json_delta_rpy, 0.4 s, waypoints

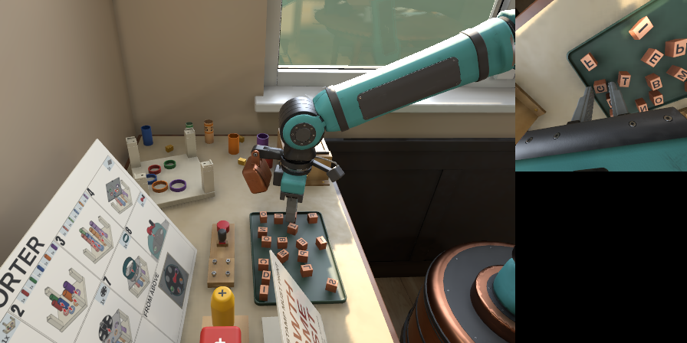R 737 -46 29, 0 0 -100, 27 96 0, 27. Camera 871 588 572, -7 -82 -56, -100 6 3

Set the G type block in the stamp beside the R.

{"arm": {"position": {"x": -0.2, "y": 0.1, "z": -3.3}, "grip": 0.00}}
